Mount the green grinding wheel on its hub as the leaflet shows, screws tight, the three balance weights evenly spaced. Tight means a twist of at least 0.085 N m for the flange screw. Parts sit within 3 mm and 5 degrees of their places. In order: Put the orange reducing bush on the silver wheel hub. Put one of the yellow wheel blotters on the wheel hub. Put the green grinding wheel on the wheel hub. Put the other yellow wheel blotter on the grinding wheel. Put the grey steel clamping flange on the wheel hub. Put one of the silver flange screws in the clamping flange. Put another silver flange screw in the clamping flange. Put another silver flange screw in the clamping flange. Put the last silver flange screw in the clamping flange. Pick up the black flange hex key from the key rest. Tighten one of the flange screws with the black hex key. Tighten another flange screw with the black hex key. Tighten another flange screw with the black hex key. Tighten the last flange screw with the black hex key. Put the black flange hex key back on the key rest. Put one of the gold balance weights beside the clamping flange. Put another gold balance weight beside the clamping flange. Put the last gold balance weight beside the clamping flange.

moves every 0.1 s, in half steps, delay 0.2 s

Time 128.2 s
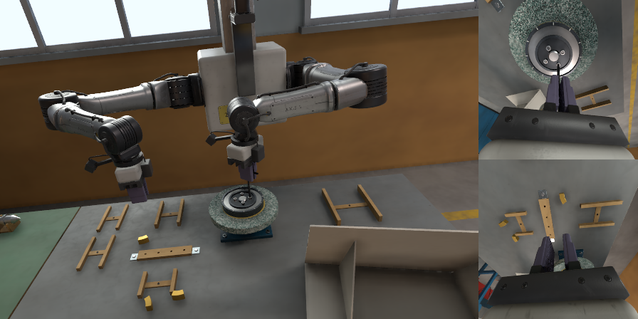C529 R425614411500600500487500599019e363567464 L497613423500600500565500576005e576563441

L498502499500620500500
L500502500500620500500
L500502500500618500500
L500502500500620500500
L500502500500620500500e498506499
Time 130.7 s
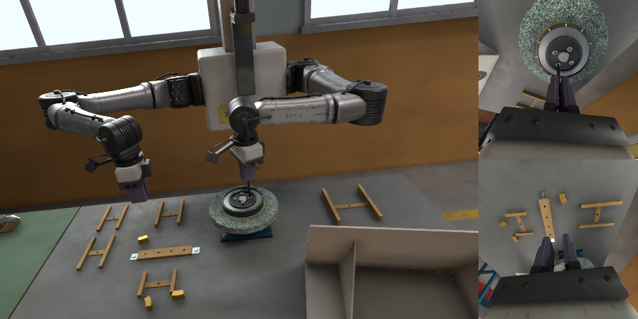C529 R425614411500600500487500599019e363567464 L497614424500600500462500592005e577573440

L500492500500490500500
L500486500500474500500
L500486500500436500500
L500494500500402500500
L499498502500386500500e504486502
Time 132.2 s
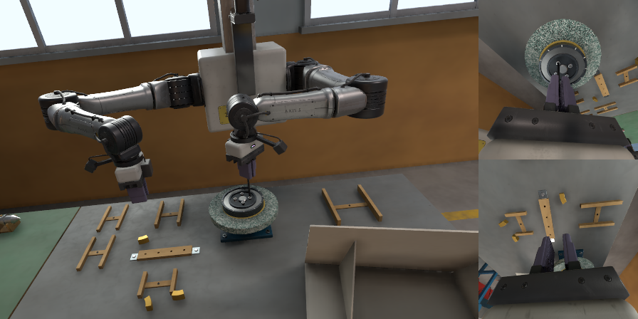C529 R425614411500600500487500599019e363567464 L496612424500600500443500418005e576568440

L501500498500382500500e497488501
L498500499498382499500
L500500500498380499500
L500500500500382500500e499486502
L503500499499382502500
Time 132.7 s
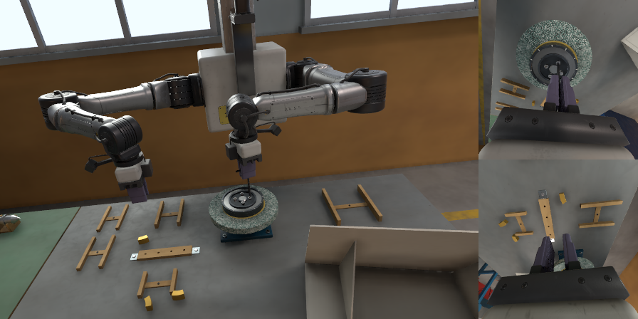C529 R425614411500600500487500599019e363567464 L496611423501600500546499411005e576565441

L501500498499382502500
L501500498500382500500
L500500500500382500500e496482503
L502500501500382500500
L502500501500382500500
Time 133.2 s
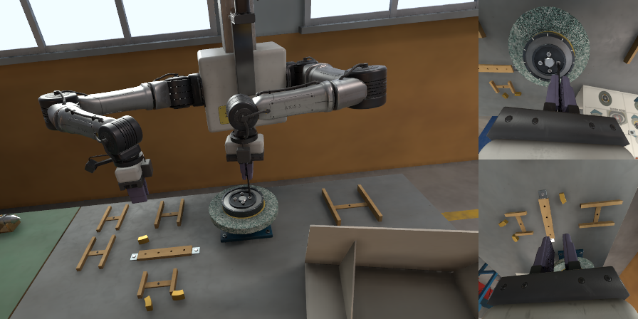C529 R425614411500600500487500599019e363567464 L496612423501600500599499510005e576561441

L502498501500388500500
L500500500500428500500
L500500500500470500500
hold
hold
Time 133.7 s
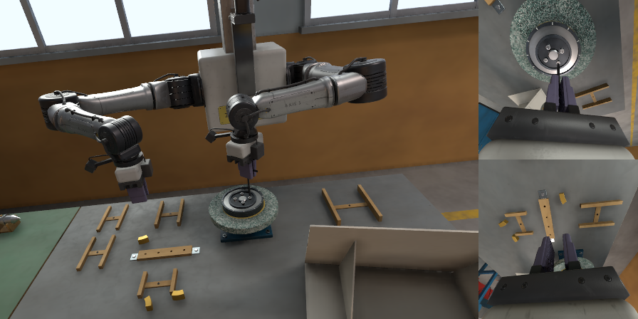C529 R425614411500600500487500599019e363567464 L497612423501600501558499581005e576559442

hold
L500504500
L500506500
L500508500
L500508500
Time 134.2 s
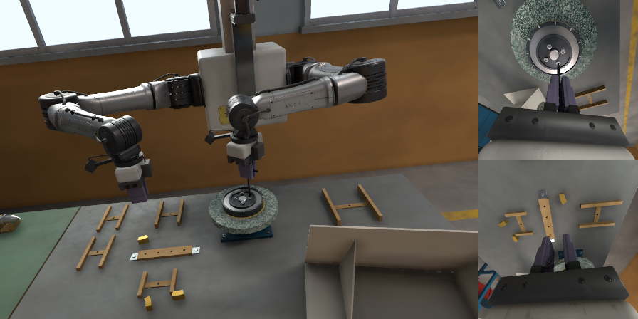C529 R425614411500600500487500599019e363567464 L497612423501600501556499583005e576559442

L500508500
L500506500
L500504500498504499500e502496501
L500502500500518500500e502496501
L500502500500558500500
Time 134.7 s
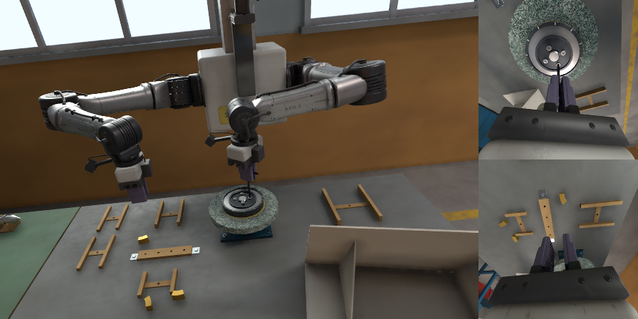C529 R425614411500600500487500599019e363567464 L497614423501600501556499583005e576560441

L500502500500596500500
L500502500500616500500
L500502500500620500500e501512498
L500502500500620500500
L498502499501620498500
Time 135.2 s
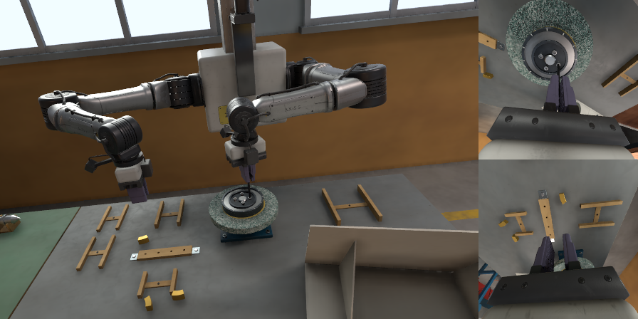C529 R425614411500600500487500599019e363567464 L497614423500600500599500515005e576562441

L498502499501618498500e501512498
L499502502500618500500
L499502502500620500500
L499502502500620500500e503512499
L499502502500620500500
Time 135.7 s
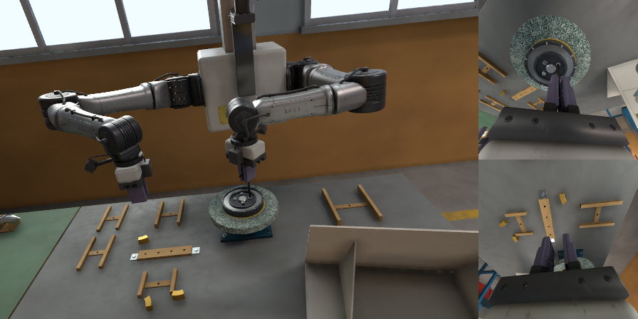C529 R425614411500600500487500599019e363567464 L496614424500600499567499426005e576565441

L499502502500620500500
L500502500500620500500e498508499
L502502501500620500500
L502502501500620500500
L502502501500620500500e503510499
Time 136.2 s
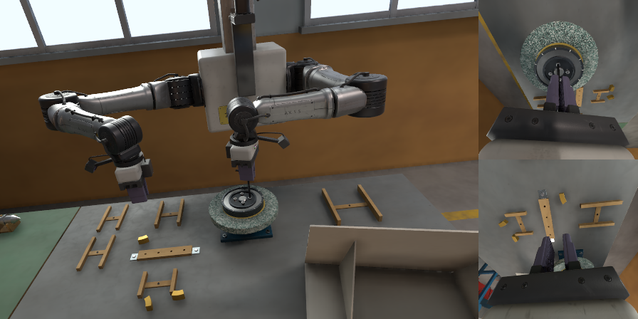C529 R425614411500600500487500599019e363567464 L496614424500600499465499406005e576568440

L502502501501620498500
L502502501501618498500
L502502501500618500500e500504500
L502502501500620500500
L502502501500620500500
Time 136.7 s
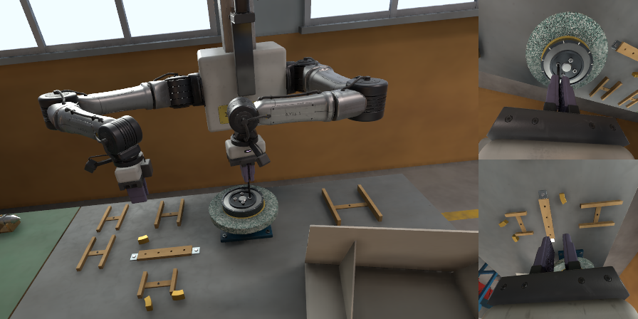C529 R425614411500600500487500599019e363567464 L496614424500600500401500488005e577570440

L501502498501620498500
L501502498501620498500e498508499
L501502498500612500500
L502502501500570500500
L500502500500526500500
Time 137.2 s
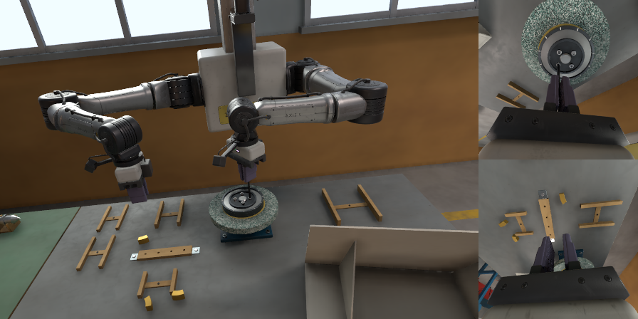C529 R425614411500600500487500599019e363567464 L497614424500600500444500583005e576572440

hold
hold
L500494500500490500500
L500486500500474500500
L500486500500438500500e504482502
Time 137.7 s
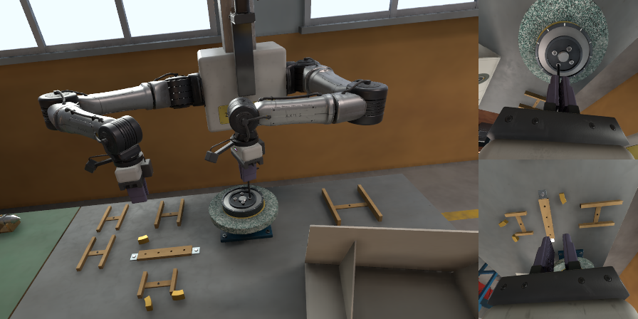C529 R425614411500600500487500599019e363567464 L497614424500600500462500593005e577573440

L500494500500402500500e504484502
L499498502500386500500
L499500502500382500500
L499500502500382500500e502492501
L500500500500382500500
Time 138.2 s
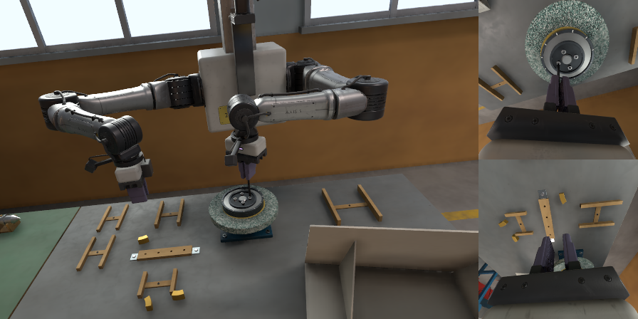C529 R425614411500600500487500599019e363567464 L497612424500600500405500532005e577570440

L498500499500382500500
L498500499500382500500e497486501
L498500499500382500500
L498498499498382499500
L498500499500382500500
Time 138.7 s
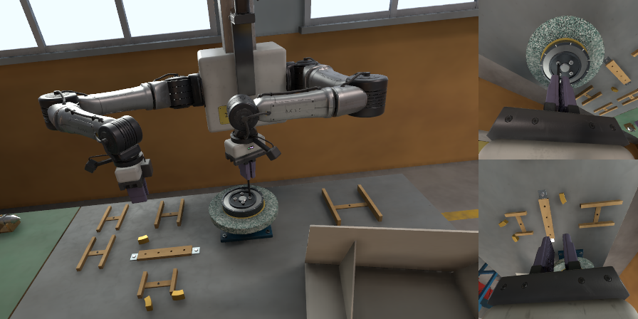C529 R425614411500600500487500599019e363567464 L496612424500600500427500431005e577567441

L500500500500382500500e499486502
L501500498500382500500
L501498498498382499500
L500500500500380500500e499486502
L500500500500382500500
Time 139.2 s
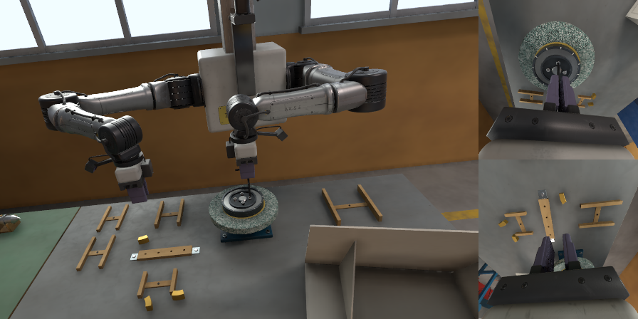C529 R425614411500600500487500599019e363567464 L496612424500600499527499404005e576564441

L501500498500382500500
L501500498499382502500e499486502
L501500498499382502500
L500500500500382500500
L502500501500380500500e498482504
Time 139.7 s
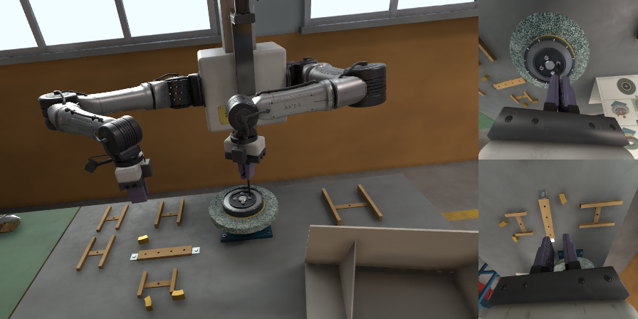C529 R425614411500600500487500599019e363567464 L496612423500600500595500468005e576561441

L502500501500380500500
L503500499500382500500
L500498500500390500500
L500500500500428500500e496484503
L500500500500470500500
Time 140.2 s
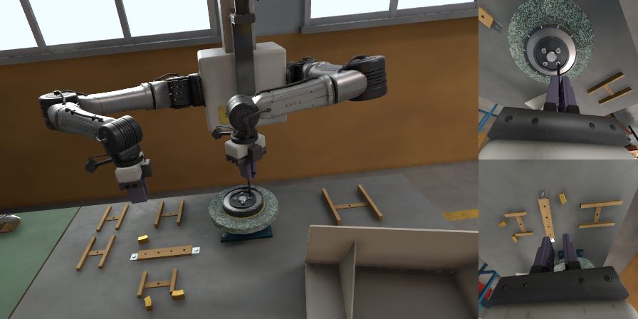C529 R425614411500600500487500599019e363567464 L497612423501600500573499569005e576557442

hold
L500500500500498500500
hold
hold
L500502500
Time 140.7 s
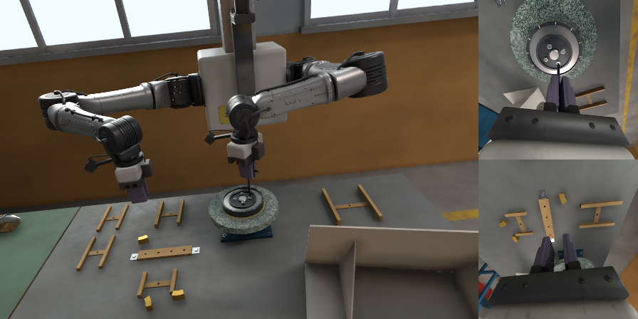C529 R425614411500600500487500599019e363567464 L497612423500600500555499584005e575555442

L500504500
L499508502
L499510502
L500508500
L500506500
L500502500500506500500
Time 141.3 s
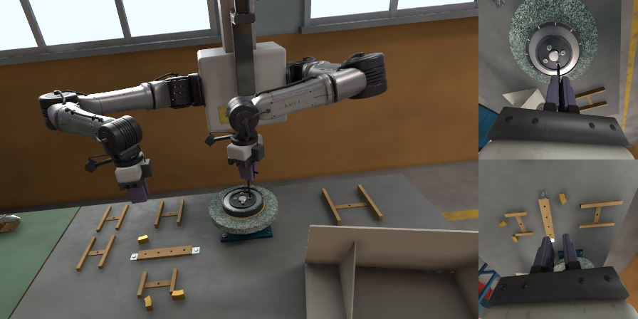C529 R425614411500600500487500599019e363567464 L497613424501600500555499584005e575556442

L500502500500518500500
L500502500500556500500
L500502500500596500500
L500502500500616500500e504516497
L498502499500620500500
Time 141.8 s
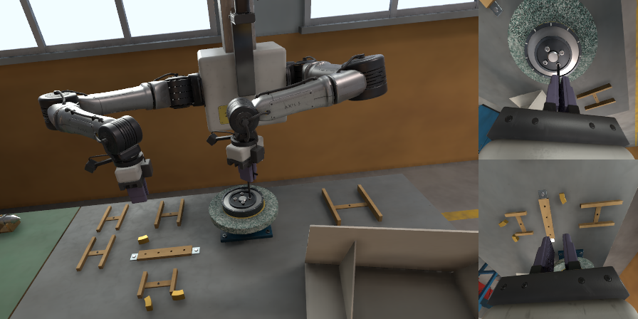C529 R425614411500600500487500599019e363567464 L497614423501600500576500565005e576558442

L498502499500620500500
L497502501500620500500e501514498
L499502502500620500500
L499502502500618500500
L499502502500620500500e499514497
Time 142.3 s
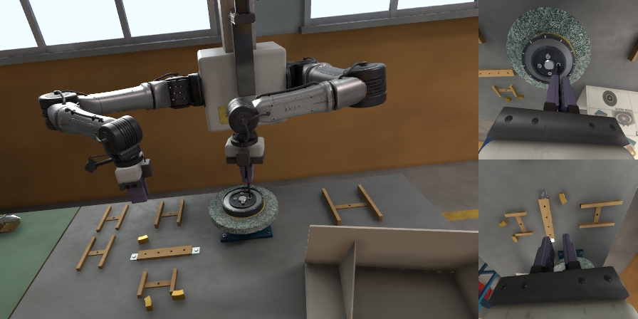C529 R425614411500600500487500599019e363567464 L496614423500600500596500472005e576561441

L499502502500620500500
L499502502500620500500
L499502502503620499500e503512499
L499502502501620498500
L499502502500620500500
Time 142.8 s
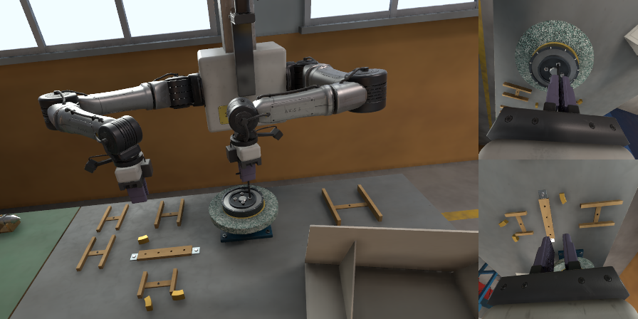C529 R425614411500600500487500599019e363567464 L496614424500600499519499402005e576565441

L501502503502618501500e503510499
L502502501502620501500
L502502501500620500500
L502502501500620500500
L502502501500620500500e500504500
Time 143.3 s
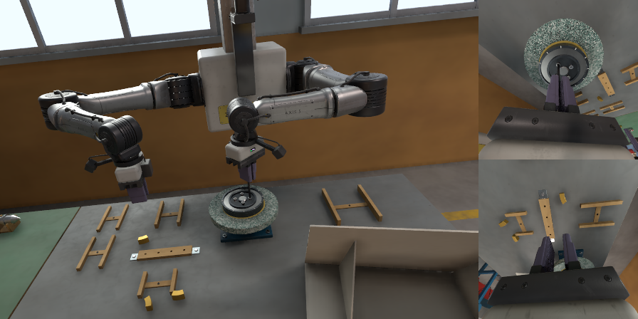C529 R425614411500600500487500599019e363567464 L496614424500600500422500438005e576568440

L502502501502618501500
L502502501502618501500
L500502500501620498500
L500502500501620498500e498506499
L500502500500612500500
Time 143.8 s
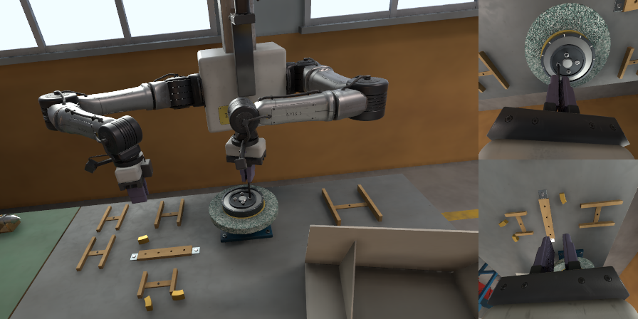C529 R425614411500600500487500599019e363567464 L497614424500600500414500551005e577571440

L502502501502570501500
L500502500500526500500
hold
L500502500500500500500
hold
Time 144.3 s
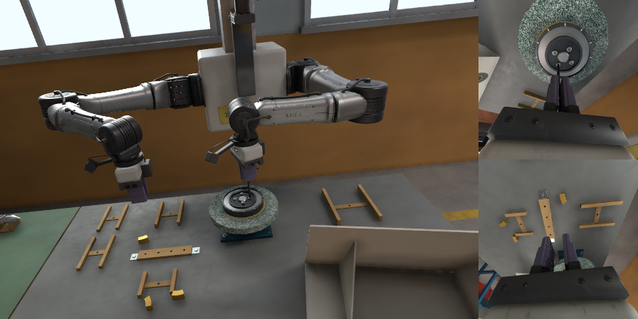C529 R425614411500600500487500599019e363567464 L497614424500600500462500593005e577572440

L500500500500498500500
L500494500500488500500
L500486500500474500500
L500486500500438500500e497482501
L499494502500402500500e504484502
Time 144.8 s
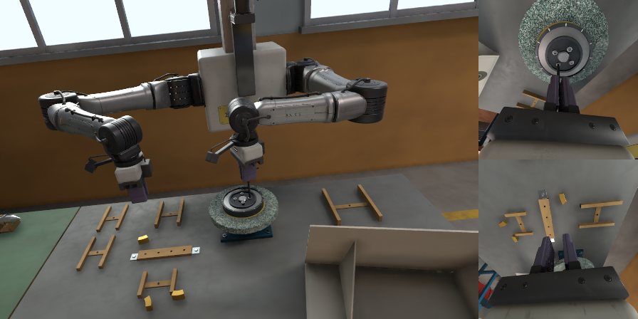C529 R425614411500600500487500599019e363567464 L497613424500600500457500590005e577572440

L499498502500386500500
L499500502500382500500
L500500500500382500500e502492501
L500500500500382500500
L498500499498382499500e497486501
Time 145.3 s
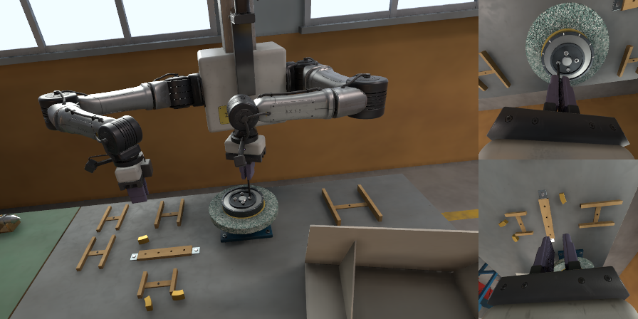C529 R425614411500600500487500599019e363567464 L497612424500600501402500521005e577569440

L498500499498382499500
L498500499500382500500
L500500500500382500500e499486502
L500500500500382500500
L498498499500382500500
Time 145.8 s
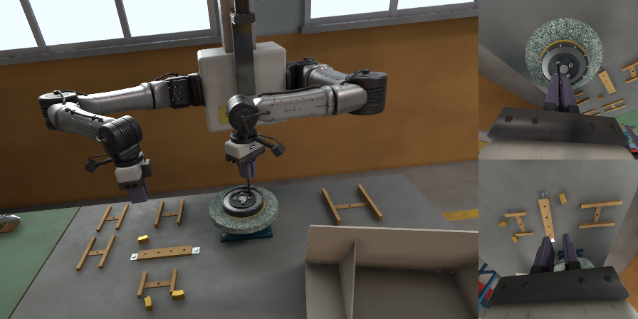C529 R425614411500600500487500599019e363567464 L496612424500600500444500417005e576565441

L498500499500380500500e499486502
L499500497500382500500
L501500498498382499500
L501500498498380499500e501484503
L500500500499380502500
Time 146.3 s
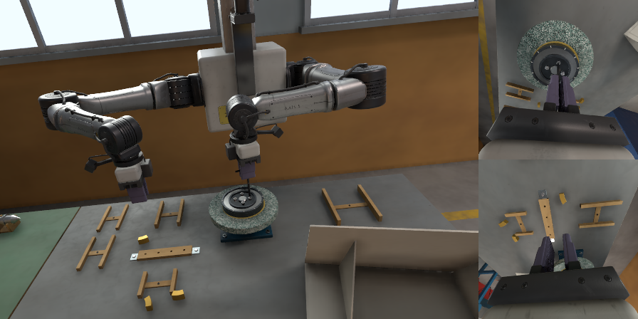C529 R425614411500600500487500599019e363567464 L496612424500600500537500407005e576562441

L500500500499382502500e498480504
L503500499500382500500
L501498498500382500500
L500498500500382500500
L502500501500382500500e495478504
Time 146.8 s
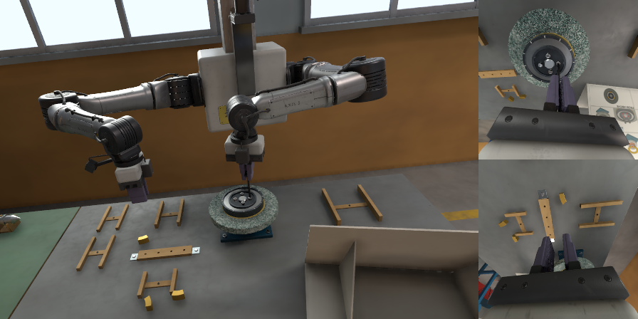C529 R425614411500600500487500599019e363567464 L496612423501600500600499491005e576558442

L502502501500382500500
L502500501500390500500
L500500500500428500500
L500498500498470499500
hold
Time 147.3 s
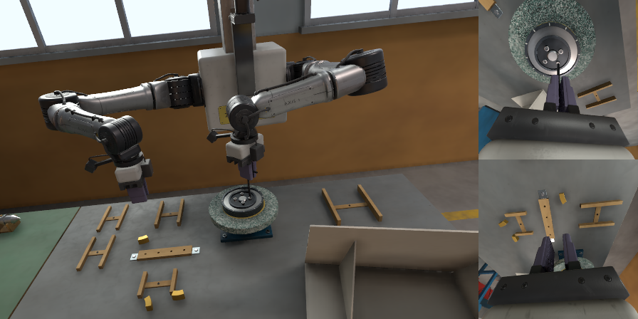C529 R425614411500600500487500599019e363567464 L497612424501600501557499582005e575553443

L500500500500498500500
hold
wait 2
L501502498
L503504499
L503506499
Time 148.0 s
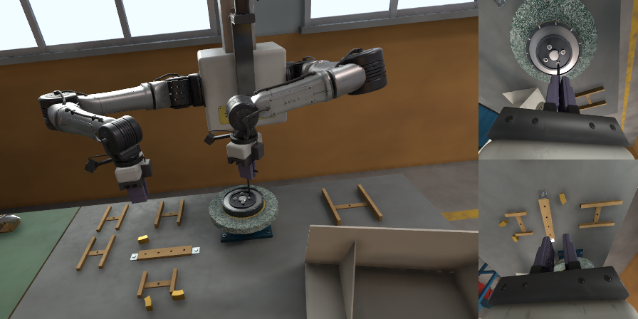C529 R425614411500600500487500599019e363567464 L497612424501600500554499584005e575553443

L500508500
L500508500
L500508500
L500508500500506500500
L500508500500518500500
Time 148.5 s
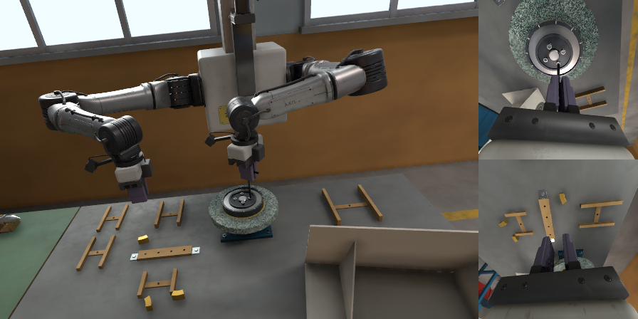C529 R425614411500600500487500599019e363567464 L497613423501600500554499584005e575554443

L500508500500554500500e501508498
L499508502500592500500e502514496
L499508502500612500500e500518496
L499508502500616500500e500520496
L499508502502618501500e500522496
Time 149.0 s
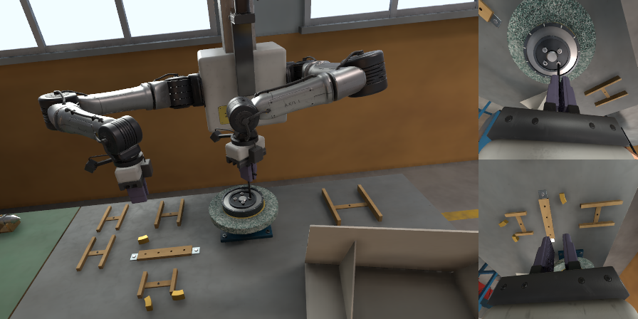C529 R425614411500600500487500599019e363567464 L497613423501600500581499558005e575555442

L499508502503618499500e500522496
L499508502501616498500e500522496
L499508502500616500500e502520496
L501508503500616500500e504518497
L501508503501616498500e504520497
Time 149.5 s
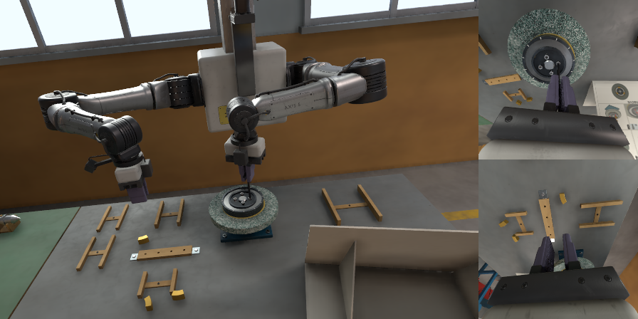C529 R425614411500600500487500599019e363567464 L496613423500600499591499458005e576559441

L501508503501618498500e499518497
L500508504501618498500e499516497
L500508504501618498500e499516497
L501508503501616498500e499518497
L501508503502616501500e501516498
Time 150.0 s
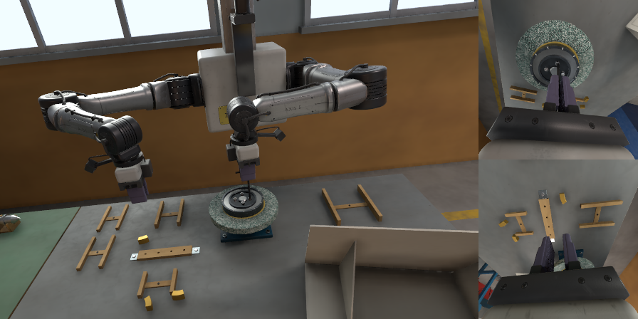C529 R425614411500600500487500599019e363567464 L496613423500600499497499400005e576564441

L501508503502618501500e501516498
L501510503500618500500e501516498
L501510503500616500500e503512499
L501510503500616500500
L501510503501616498500
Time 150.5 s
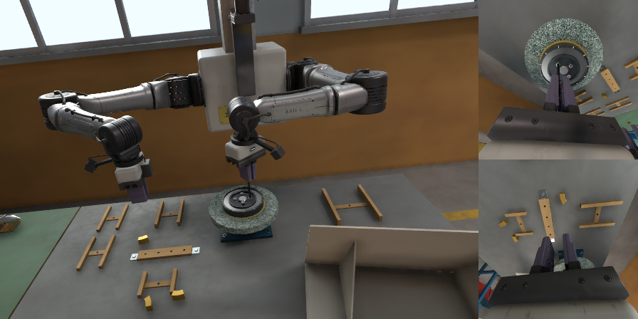C529 R425614411500600500487500599019e363567464 L496613424500600500412499453005e577566441

L501510503501618498500
L502510501503614499500
L502510501502588501500e504508500
L501510503500562500500
L501510503500548500500
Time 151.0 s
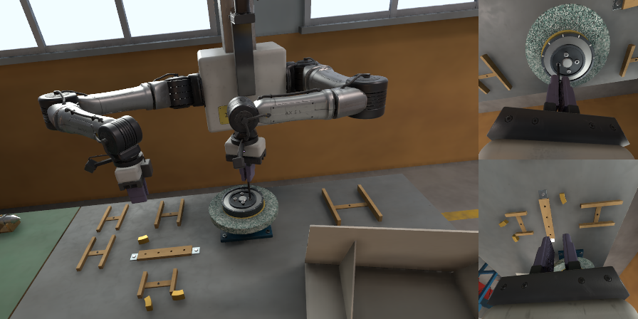C529 R425614411500600500487500599019e363567464 L497613424500600500414500551005e577569440

L501510503501546498500
L501510503503544499500
L501510503501544498500
L502510501500546500500
L502510501500542500500
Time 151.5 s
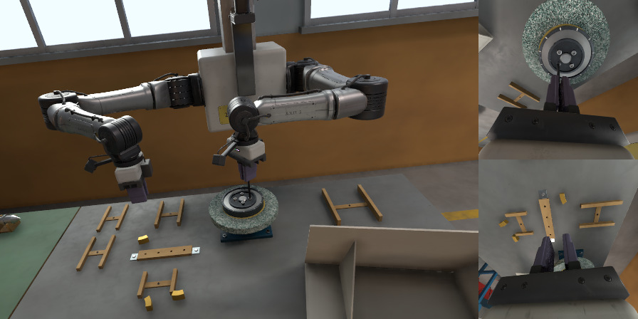C529 R425614411500600500487500599019e363567464 L497613424500600500440500580005e577570440

L502510501503526499500
hold
L501510503501504498500
hold
hold
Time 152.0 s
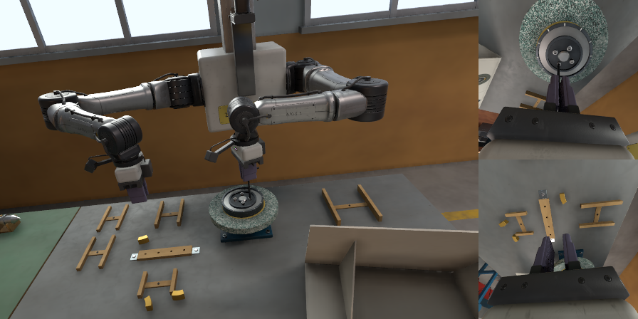C529 R425614411500600500487500599019e363567464 L497613423500600501464500593005e577571440

L501500503500490500500
L501492503500474500500
L499490502500440500500e497484501
L500492500500408500500e497484501
L500496500500390500500e504488502
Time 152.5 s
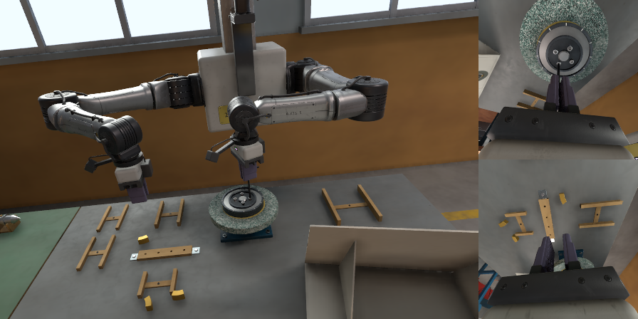C529 R425614411500600500487500599019e363567464 L497613424500600500457500590005e577570440

L499498502500388500500
L499498502500388500500
L497496501500386500500e499484502
L498496499500386500500
L498496499500388500500
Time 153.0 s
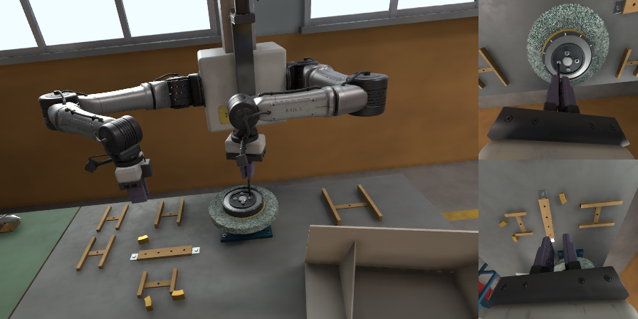C529 R425614411500600500487500599019e363567464 L497612424500600501402500518005e577567441

L500498500500388500500e499484502
L500498500498394499500
L498498499498432499500
L498498499500472500500
hold
